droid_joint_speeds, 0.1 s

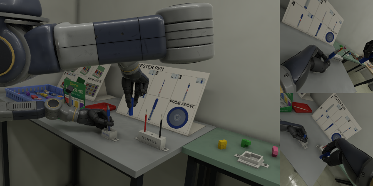R joints 48 101 -90 109 72 -60 47, 498 -129 1034, 2 -3 -100, 93 37 1, 6, tips 15 36 124, 24 56 126, 6 59 125, -10 43 56, -22 41 51. L joints 61 23 -86 90 79 -24 22, 522 -11 917, 10 -96 -26, -99 -11 0, 0, tips 19 -44 122, 18 -49 123, 7 -45 62, -10 -43 55, -22 -42 51. Torso joints 589. Base. Camera -91 -660 1248, 75 63 -22, 65 -75 8

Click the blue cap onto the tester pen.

[-0.53, 0.13, 0.11, -0.26, 0.20, -0.11, -0.17, 1.00, 0.000, 0.000, 0.000, 0.000, 0.000, 0.000, 0.000, 0.000, 0.000, 0.000, 0.000, 0.000, 0.000, 0.000, 0.000, 0.00, 0.02, 0.00, 0.04, -0.07, -0.01, 0.10, 1.00, 0.000, 0.000, 0.000, 0.000, 0.000, 0.000, 0.000, 0.000, 0.000, 0.000, 0.000, 0.000, 0.000, 0.000, 0.000, -0.013, 0.000, 0.000, 0.00]
